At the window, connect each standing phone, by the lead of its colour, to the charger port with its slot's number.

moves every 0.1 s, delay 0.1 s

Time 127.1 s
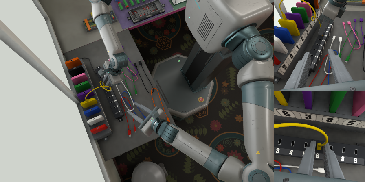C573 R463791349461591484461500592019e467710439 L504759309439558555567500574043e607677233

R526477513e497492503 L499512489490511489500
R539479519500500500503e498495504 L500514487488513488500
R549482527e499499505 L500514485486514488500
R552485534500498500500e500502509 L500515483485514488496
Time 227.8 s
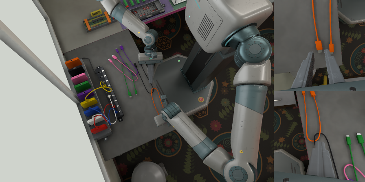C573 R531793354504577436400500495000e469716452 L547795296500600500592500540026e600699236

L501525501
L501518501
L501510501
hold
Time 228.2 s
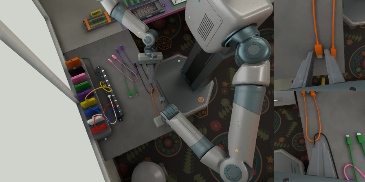C573 R531793354504577436400500495000e469716452 L547803296500600500590500543026e599703237

hold
L500499501500500500474
hold
hold
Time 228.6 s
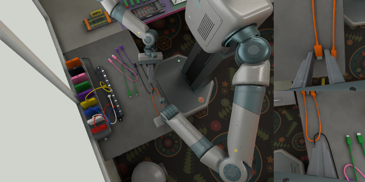C573 R531793354504577436400500495000e469716452 L547804296500600500590500543024e599703238

hold
L501499501
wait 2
R500511501e502505500
R500522501e505511501
R500526501
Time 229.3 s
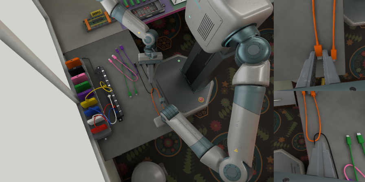C573 R531794354504577436400500495000e469717452 L547804296500600500590500543016e599703238

R501521501
R501512501
R501506501500500501500
hold
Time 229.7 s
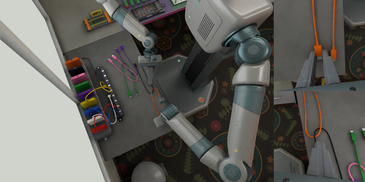C573 R531801354504577436400500495000e471721453 L547804296500600500590500543016e599703238

hold
hold
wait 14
R500499502500500500510
R500490507500500500508
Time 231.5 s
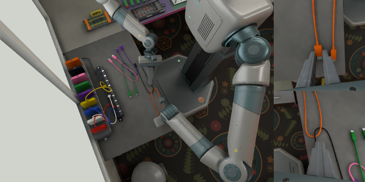C573 R531801354503576436400500495000e471721453 L547804296500600500590500543016e599703238

R499480512500501500515
R496472513501506500500e494486507
R492470510502512500520e496491500
R490475504504518500500e499500490
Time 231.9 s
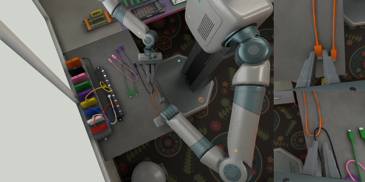C573 R530795357501577436400500498020e470718455 L547804296500600500590500543016e599703238

R488481498504521500506e503508483
R488486495505523499500e505512477
R488488494504523499506e506512474
R488488495504523499500
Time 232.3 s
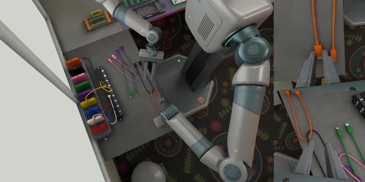C573 R526789357487580441402500522032e471721449 L547804296500600500590500543016e599703238

R488488496504523499505
R488487496505524499500
R489487495505524498506
R490488495504524498500
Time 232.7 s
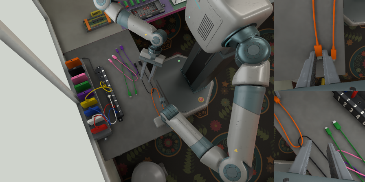C573 R521785355474583451412500547043e473725439 L547804296500600500590500543016e599703237

R490488496504523498506e509507472
R490488496503523498500e509505473
R490488497503522498500
R493491498502516498500
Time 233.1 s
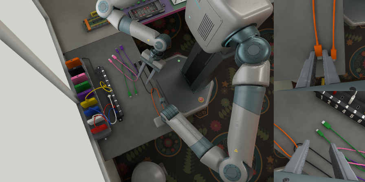C573 R518781353465586463428500569049e476727430 L547804296500600500590500543016e599703238

hold
hold
hold
hold
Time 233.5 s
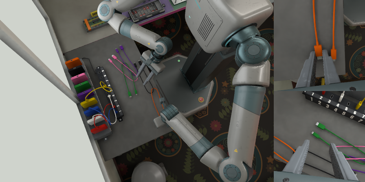C573 R516780352463587468436500576049e477728428 L547804296500600500590500543016e599703238

R497496499501508499505
R494492498502515498511e502496482
R492489496503521497500e499488475
R491488496502522496504e498480473
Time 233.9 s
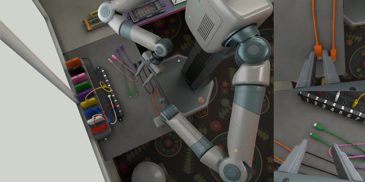C573 R515778352461588473444500583060e478728426 L547804296500600500590500543016e599703238

R492488496502521496500e496478476
R493489497501519497500e496479480
R496492499501513498500e497484486
hold
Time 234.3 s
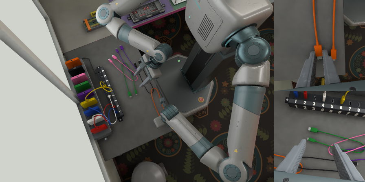C573 R512774350460590485466500594064e476720416 L547804296500600500590500543016e599703238

hold
hold
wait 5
L500497502
L498488504
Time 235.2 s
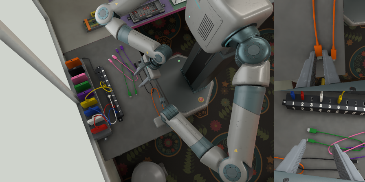C573 R512774350460591486468500595064e476720415 L547804296500600500590500543016e599703238

L495476509501500500500
L489462516504500502500
L485453524509500504500e497479496
L480447531514500507500
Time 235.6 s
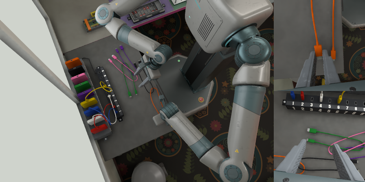C573 R512774350460591486468500595064e476720415 L545796299499600502590500543016e598701237

L477444536518500509500
L475442538521500510500
L473441538522500511500
L472440537522500511500
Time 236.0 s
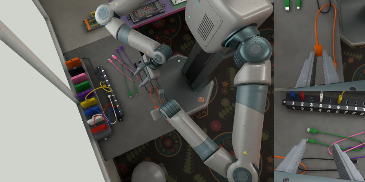C573 R512774350460591486468500595064e476720415 L537778310490597522590500543016e600694235

L470438535522500511500
L467438531522500511500
L464437527523500512500e505489499
L461437522522500512500e502491499
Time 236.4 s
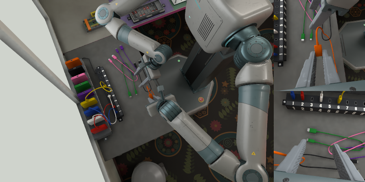C573 R512774350460591486468500595064e476720415 L526755322477584549590500543016e604688234

L460436518522500511500e499492499
L459436515521500511500
L460436513520500510500
L468438511516500509500
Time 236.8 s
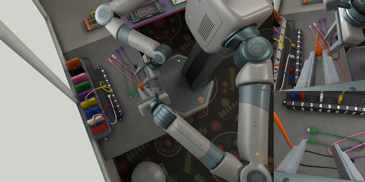C573 R512774350460591486468500595064e476720415 L514737327470569565591500542016e603686234

L477441508512500506500
L488445506507500504500
L495448504e495482499
L499454503
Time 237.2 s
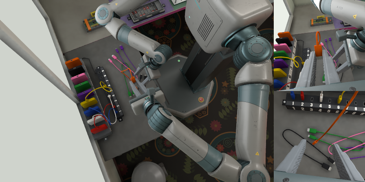C573 R512774350460591486468500595064e476720415 L506715329465558574591500543016e601683234

L501462502
L501475502
hold
hold
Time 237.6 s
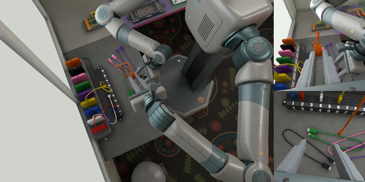C573 R512774350460591486468500595064e476720415 L506705330465558574591500543016e600678234

hold
hold
hold
hold
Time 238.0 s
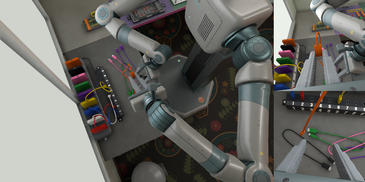C573 R512774350460591486468500595064e476720415 L506705330465557574591500542016e600679234

hold
L501500502
hold
hold
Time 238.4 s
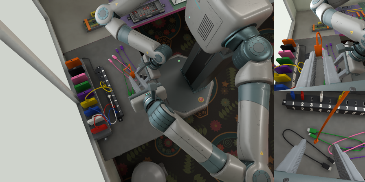C573 R512774350460591486468500595064e476720415 L506705330465557574591500542016e600679234

hold
hold
hold
hold
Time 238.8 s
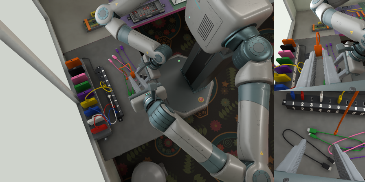C573 R512774350460591486468500595064e476720415 L506706330465557574591500542016e600679234

hold
hold
hold
hold
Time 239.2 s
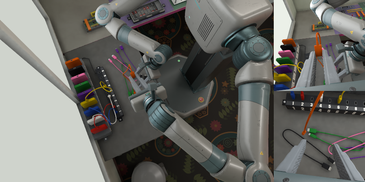C573 R512774350460591486468500595064e476720415 L506706330465557574591500542016e600679234

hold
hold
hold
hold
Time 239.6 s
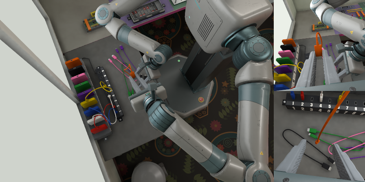C573 R512774350460591486468500595064e476720415 L506706330465557574591500542016e600679234

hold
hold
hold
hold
